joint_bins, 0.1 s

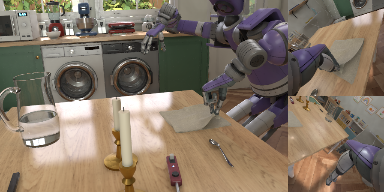R joints 135 58 -73 128 -99 80 -133, 480 -130 187, 0 0 -100, 91 42 0, 96, tips 15 -12 123, 21 106 124, 4 106 125, -13 107 122. L joints 93 106 -66 111 120 -47 -43, 412 423 51, 0 0 -100, -80 60 0, 0, tips 15 -39 126, 17 -52 126, 6 -45 63, -10 -43 56. Torso joints 244. Camera 795 1202 375, -17 -94 -30, -98 19 -4

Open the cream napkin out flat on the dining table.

128 128 128 128 128 128 128 255 128 128 128 128 128 128 128 128 128 128 128 128 126 123 141 126 117 122 150 1 128 128 128 128 128 128 128 128 128 128 128 128 128
